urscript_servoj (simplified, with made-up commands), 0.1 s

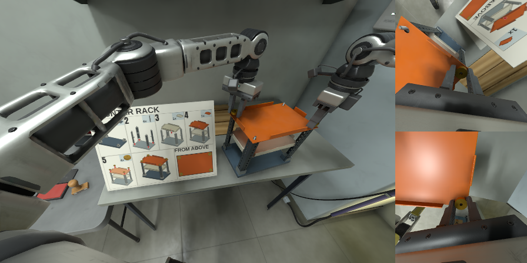R joints 117 38 -126 75 -65 79 160, 535 -277 228, 0 0 -100, 74 -67 0, 26. L joints 97 -2 -92 50 96 -93 -161, 538 -22 227, 0 0 -100, 54 84 0, 27. Torso joints 471. Base. Camera 120 19 508, 70 17 -69, 23 -97 0
right: servoj([2.0367, 0.6618, -2.1968, 1.3020, -1.1284, 1.3740, 2.7850])
right: rq_move(194)
left: servoj([1.6895, -0.0352, -1.5998, 0.8697, 1.6801, -1.6244, -2.8106])
left: rq_move(193)
set_torso([0.471])
set_base([0.000, 0.000, 0.0000])

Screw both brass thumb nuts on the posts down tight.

right: servoj([2.0360, 0.6642, -2.1898, 1.3029, -1.1328, 1.3791, 2.7302])
right: rq_move(203)
left: servoj([1.6974, -0.0349, -1.6124, 0.8707, 1.6945, -1.6192, -2.7541])
left: rq_move(202)
